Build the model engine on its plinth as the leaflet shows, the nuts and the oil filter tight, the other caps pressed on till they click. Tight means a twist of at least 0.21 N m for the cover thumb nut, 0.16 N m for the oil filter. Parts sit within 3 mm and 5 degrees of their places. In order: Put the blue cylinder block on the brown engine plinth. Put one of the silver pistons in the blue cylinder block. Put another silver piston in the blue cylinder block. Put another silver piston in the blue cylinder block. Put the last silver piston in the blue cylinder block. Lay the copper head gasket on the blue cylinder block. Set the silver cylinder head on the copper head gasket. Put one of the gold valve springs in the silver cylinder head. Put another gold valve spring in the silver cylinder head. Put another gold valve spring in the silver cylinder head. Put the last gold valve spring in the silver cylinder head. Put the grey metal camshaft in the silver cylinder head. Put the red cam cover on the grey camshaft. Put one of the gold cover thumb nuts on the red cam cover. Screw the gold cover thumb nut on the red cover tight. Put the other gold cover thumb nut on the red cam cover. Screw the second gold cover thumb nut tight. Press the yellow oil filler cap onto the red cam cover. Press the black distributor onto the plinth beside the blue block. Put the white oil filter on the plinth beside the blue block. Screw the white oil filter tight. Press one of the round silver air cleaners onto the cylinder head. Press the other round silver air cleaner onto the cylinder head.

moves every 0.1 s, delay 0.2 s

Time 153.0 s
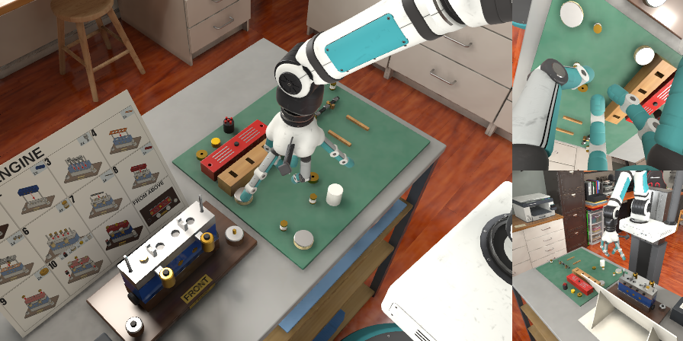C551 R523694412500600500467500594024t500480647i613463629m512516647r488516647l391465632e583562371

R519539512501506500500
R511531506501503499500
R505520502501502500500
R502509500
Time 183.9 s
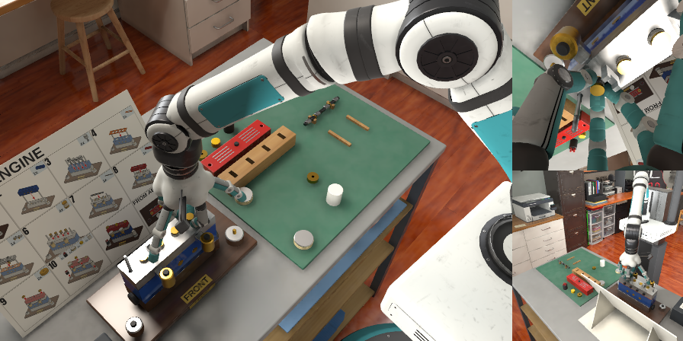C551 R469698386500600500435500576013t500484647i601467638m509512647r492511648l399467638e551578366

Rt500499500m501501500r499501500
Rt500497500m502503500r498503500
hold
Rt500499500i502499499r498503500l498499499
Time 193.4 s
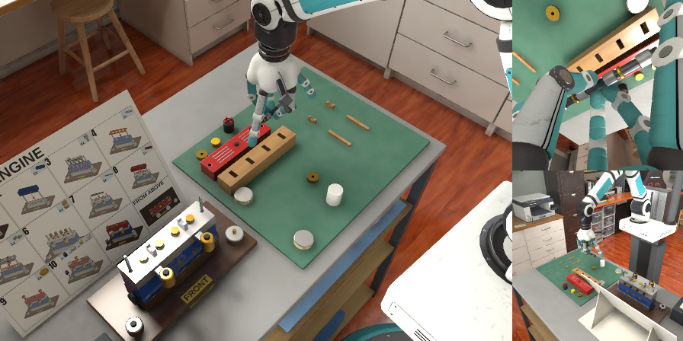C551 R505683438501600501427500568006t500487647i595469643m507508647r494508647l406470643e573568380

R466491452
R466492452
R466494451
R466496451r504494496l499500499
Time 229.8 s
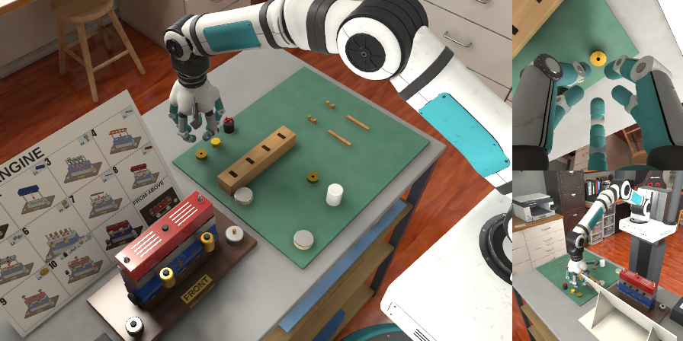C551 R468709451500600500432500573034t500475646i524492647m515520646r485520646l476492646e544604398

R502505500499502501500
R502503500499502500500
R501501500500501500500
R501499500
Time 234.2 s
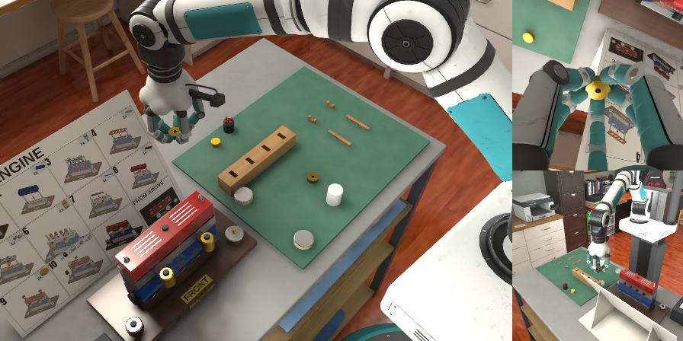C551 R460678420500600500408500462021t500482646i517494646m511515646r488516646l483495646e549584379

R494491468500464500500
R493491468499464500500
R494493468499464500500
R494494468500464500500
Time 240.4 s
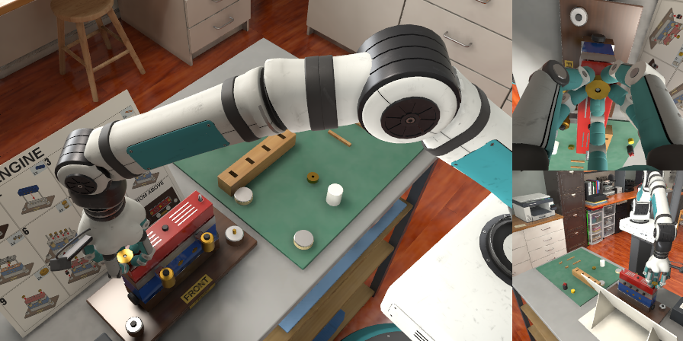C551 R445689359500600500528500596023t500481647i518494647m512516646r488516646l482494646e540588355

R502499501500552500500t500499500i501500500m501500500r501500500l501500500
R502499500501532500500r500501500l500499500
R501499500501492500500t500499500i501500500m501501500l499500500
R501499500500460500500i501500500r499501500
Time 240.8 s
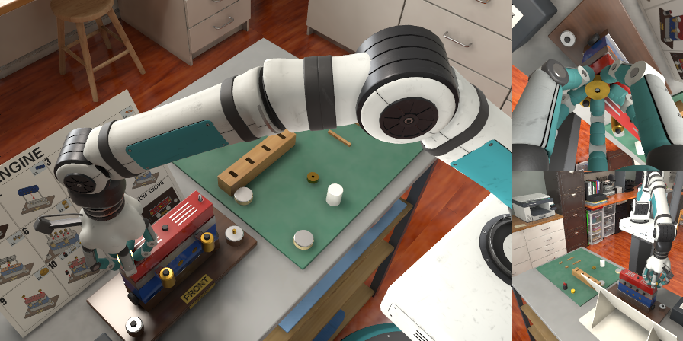C551 R445689359500600500581500559025t500480647i519493647m512516646r488517647l481494647e540588355

R502499500500449500500t500498500i502500500m501502500r499501500l498499500
R502499500500448500500t500497500i503499500m501502500r498502500l498499499
R502499500500448500500t500498500r499501500l498500499
R502499500500448500500r500499500
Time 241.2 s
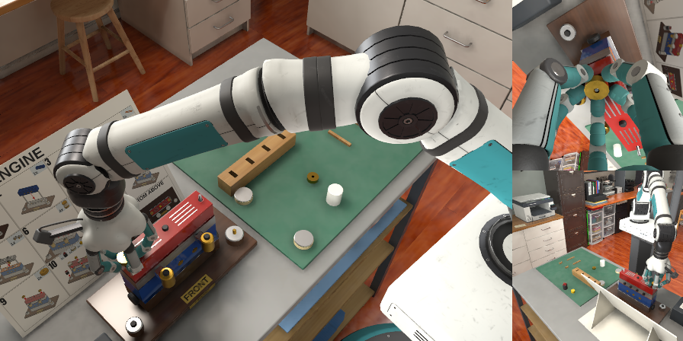C551 R445689359500600500537500593028t500478647i521494647m513517646r487518647l479492647e540588355

R502499500500448500500r500499500
R501498500500448500500r501500500
R501498500500448500500r500501500
R502499500500448500500
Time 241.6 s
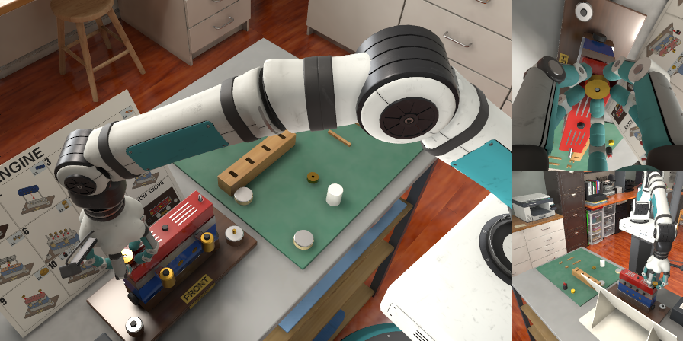C551 R445689359500600501461499592030t500476647i523493647m514518646r486518646l477492646e540588355

R502499499500448500500
R502499499500448500500t500500499
R502499500500448500500
R502499500500448500500
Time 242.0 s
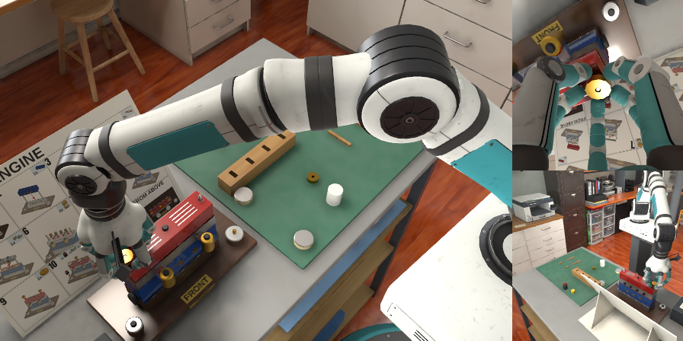C551 R445689359500600501408500538031t500476647i523493647m514519646r486519647l477492646e540587355

R501498500500448500500
R501498500500447500500
R502499500500448500500
R502499500500448500500
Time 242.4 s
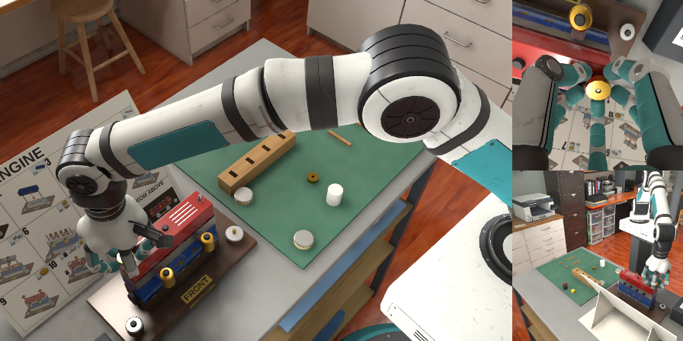C551 R445689359500600500412500453031t500476646i523493647m514519646r486519647l477492646e540587355

R501499500500448500500
R501499500500448500500
R502499500500448500500
R502498500500448500500
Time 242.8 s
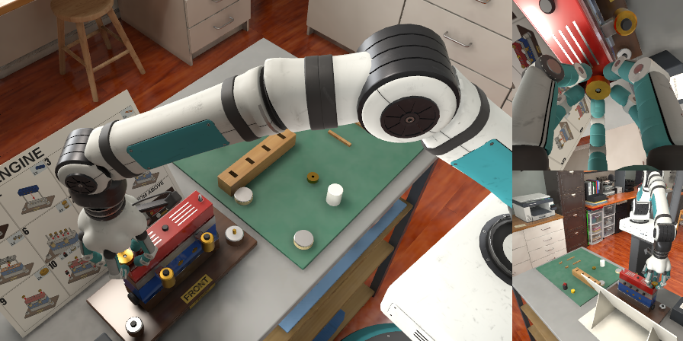C551 R445689359500600500470500405031t500476646i523493647m514519646r486519647l477492646e540588355

R502498500501448500500
R502499499501448500500
R502499499500448500500t500501500i497501499m499499500r501498500l501501500
R501499500500448500500t500504500i495502499m497496500r503496500l504501500
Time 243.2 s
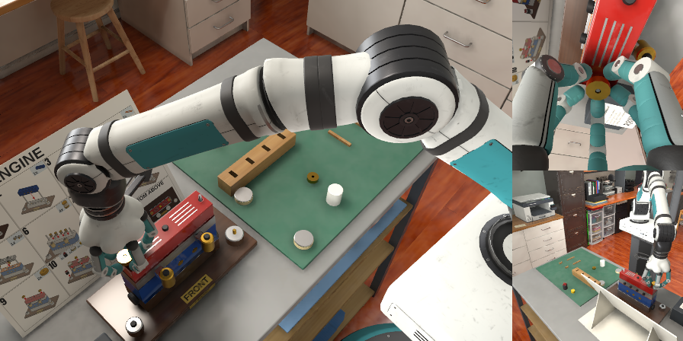C551 R445689359500600501546500411031t500476646i523493647m514519646r486519647l477492646e540588355

R501499501500449500500i495502500
R502499500500465500500t500504500i496501500m497496500r503496500l504501500
R502498500500486501500t500504500i496501500m500500499r500500499l500501500
Rt500501499i496501498m498497498r503497498l503502498
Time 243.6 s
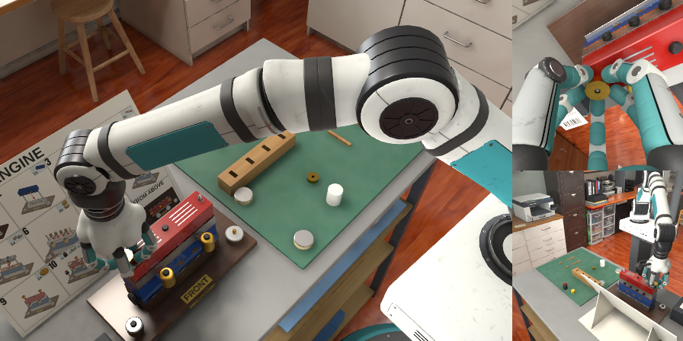C551 R445689359500600501592500460024t500480646i519494647m512516647r488516647l480493647e540588355

Rt500503497i493502496m495494496r505494496l507503496
R502499500500502500500t500503498
R501499500500518500500i495501497m496495497l506503497
R501498500499538500500
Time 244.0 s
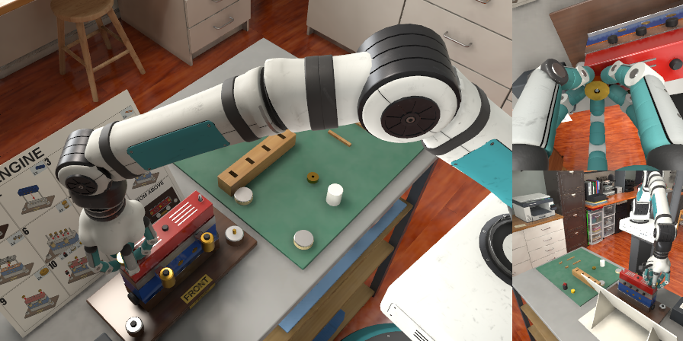C551 R445689359500600501592501462023t500481646i518495646m511515646r488516647l481493646e540587355

R501498500499549500500
R501498500500552500500
R502498500501552500500r503494497
R502498500500552500500
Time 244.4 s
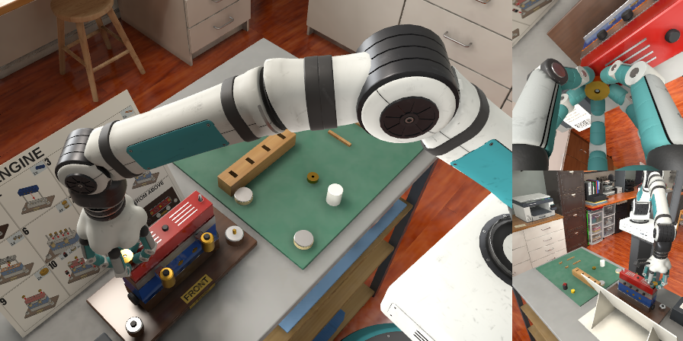C551 R445689359500600500549500413023t500481646i518494646m512515646r489516647l481493646e540588355

R501498500500552501500
R501498500500552500500
R501498500500552500500i494502497m494496497l505501497
R501498500500553500500
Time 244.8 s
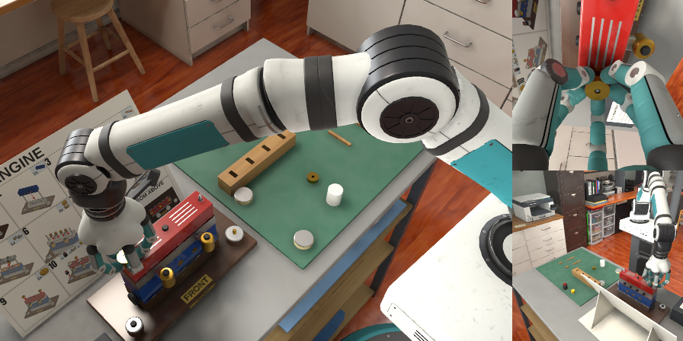C551 R445689359500600500484500401023t500481646i518494646m512515646r489516647l481493646e540588355

R501498500500552501500
R501498501500552501500
R501498501500552500500
R501498501500552500500
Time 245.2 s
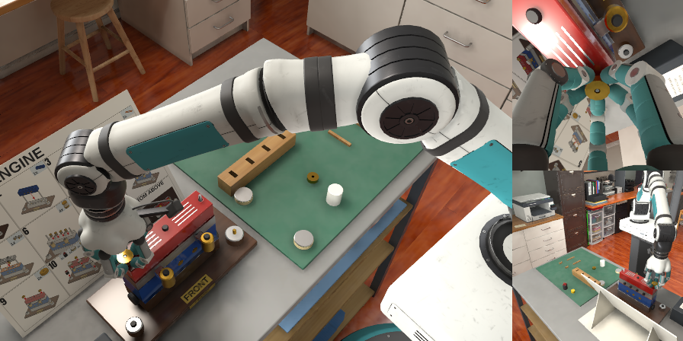C551 R445689359500600500414500450022t500481646i518494646m512515646r489516646l481493646e540587355

R502498501500552500500
R502498501500552500500
R502498501500553500500
R502498501500553500500
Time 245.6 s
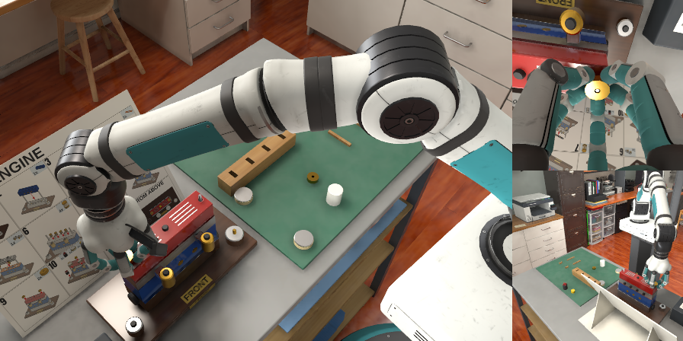C551 R445689359500600500403500525022t500481646i518494646m512515646r489516646l481492646e540588355

R502498501500552500500
R502498501500552500500
R502498501501552500500t500504498i495503497m494497497l505502498
R502498500501552500500
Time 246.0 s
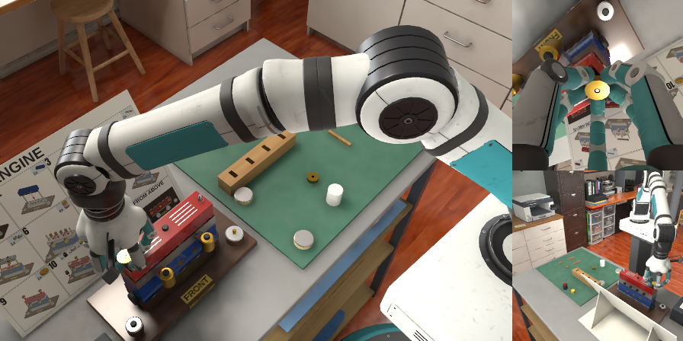C551 R445689359500600500449500586022t500480646i518494646m512515646r489516646l481492646e540588355

R502498500500552501500
R502498501500552501500
R502498501500552500500
R502498500500552500500t500502499i497501499m497499499r502497499l502502499
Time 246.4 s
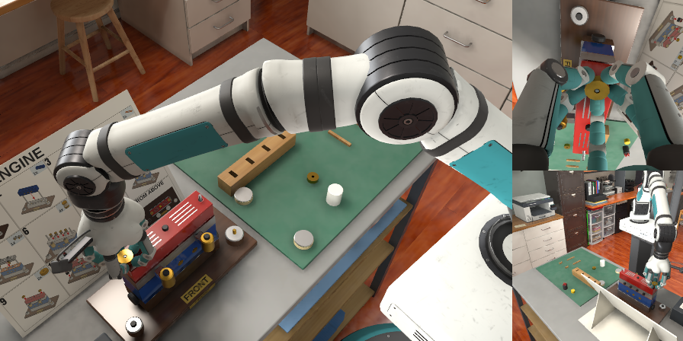C551 R445689359500600500524500597022t500481646i518495646m511515646r488515646l481492646e540588355

R502498500500552500500t500501500i500500501m500500501r501500500l500501500
R502498500500540500500t500499500i501500500m500501500r500501500l499500500
R502498500500501500500m500501500
R502498500500465500500t500499499i501500499m500501499r499500499l499499499
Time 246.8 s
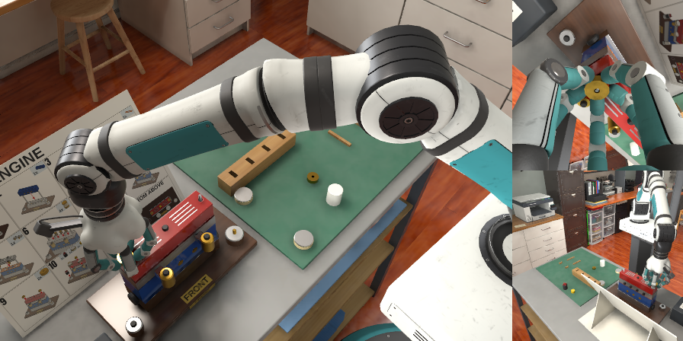C551 R445689359500600500582500558024t500480647i519494647m512516647r488517647l480492646e540588355

R502499500500450500500t500499500i502499500r499501500
R502499500500447500500t500499500m501501500r499501500l499500500
R502499499500447500500t500499500m501501500
R502499499500448500500l501500501
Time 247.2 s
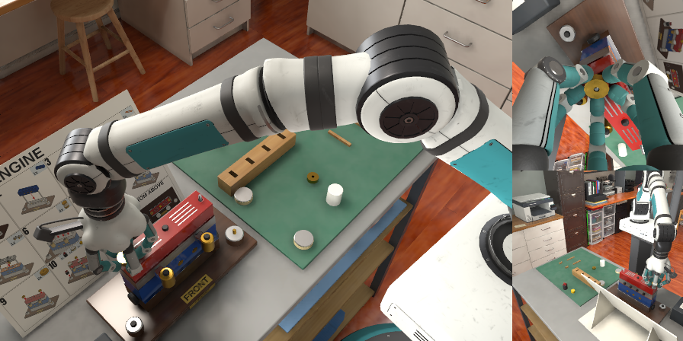C551 R445689359500600500532500595027t500478646i521494646m512517646r487517647l479491646e540588355

R501499500500448500500m501501500r499501500l501500500
R501499500500448500500
R502499500500448500500i501500500l500501500
R502499499500448500500i501499500r500501500l499501500
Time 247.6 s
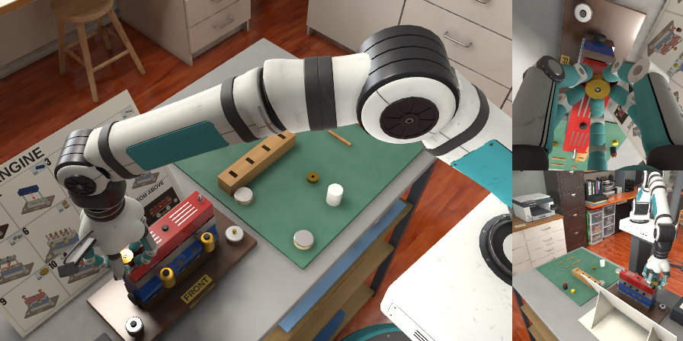C551 R445689359500600500456500590029t500477646i521494647m513518646r486518647l479491646e540588355

R501499499500448500500m500501500
R501499500500448500500t500499500
R502498500500448500500l499500500
R502498500500448500500
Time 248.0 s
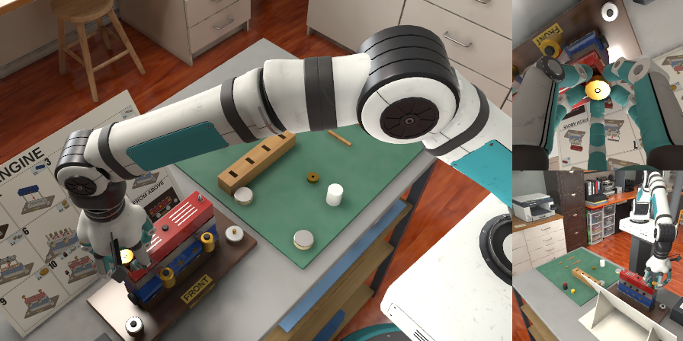C551 R445689359500600500409500542030t500477646i522493647m513518646r486519647l479492646e540588355

R502499500500448500500
R501499500500448500500
R501499500500448500500
R502499500500448500500
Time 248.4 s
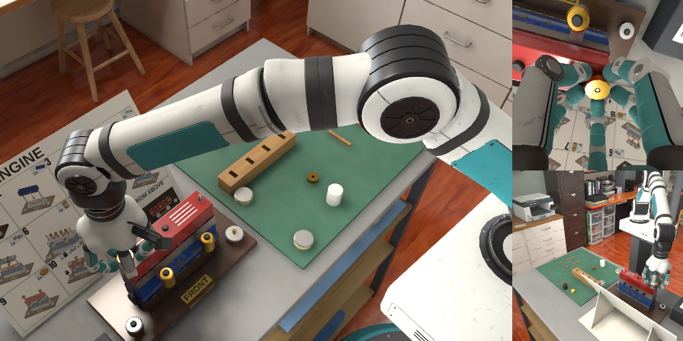C551 R445689359500600500410500457031t500476646i522493647m513519646r486519647l478492646e540588355

R502499500500448500500
R502498500500448500500
R501498500500448500500
R501499500500448500500
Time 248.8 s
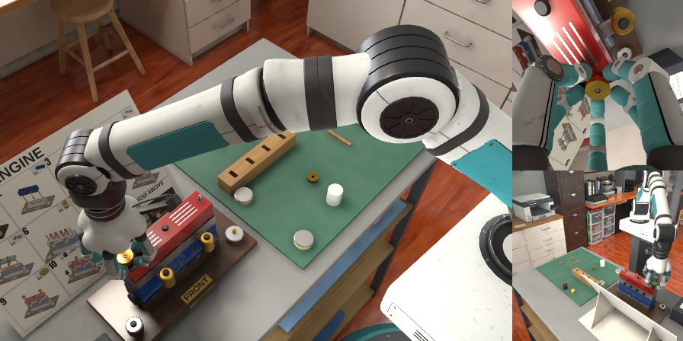C551 R445689359500600500457500409031t500476646i522493647m513519646r486519647l478492646e540588355

R502499500500448500500
R502499499500448500500
R502498499500448501500t500501500i499500500m500499500r501499500
R502499500500448501500t500504500i495502500m498496500r503496500l504502500
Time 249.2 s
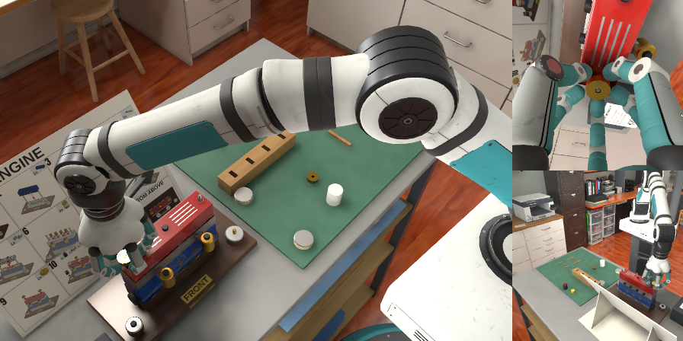C551 R445689359500600500533500406031t500476646i522493647m513519646r486519647l478492646e540588355

R502498500500448500500
R501499500500461500500t500504500i495502500m497496500r503495500
R501499500500482500500t500499500i500500499m497497500r501499499l504502500
Rt500502499i495501498m498497498r504496498l503501499
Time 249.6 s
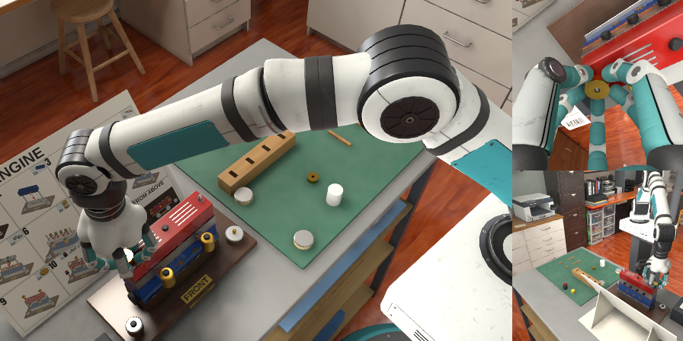C551 R445689359500600500589500455025t500479647i519494647m512516647r488517647l481494646e540588355

Rt500505498i492502496m497494496r505494496l505502497
Rt500504498i494501497m499496497r504495497l503501497
R501499500500514501500i495501498
R502499500500535501500
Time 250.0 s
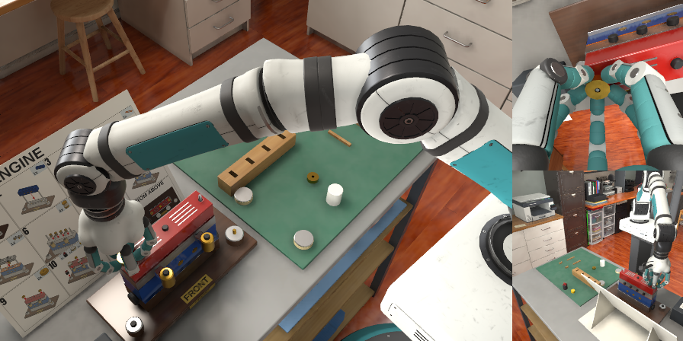C551 R445689359500600500593500462023t500480646i518494647m511516646r488516647l482494646e540588355

R502498500500548500500m498496498l503501499
R501498500500551500500i495503497m497496498l504501499
R501498500500552500500r503494497l505501498
R501498500500552500500t500504499i494504497m496496498
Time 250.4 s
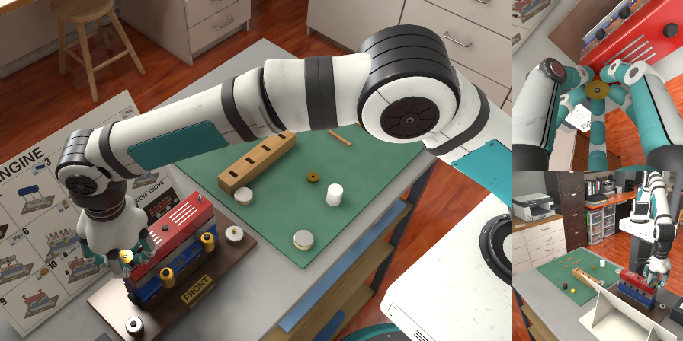C551 R445689359500600500553500415023t500480646i518493647m512515646r489516647l481495646e540588355

R501499500500552500500l505500498
R502498500500552500500r503493496
R502498500500553500500m496495497
R501499500500553500500
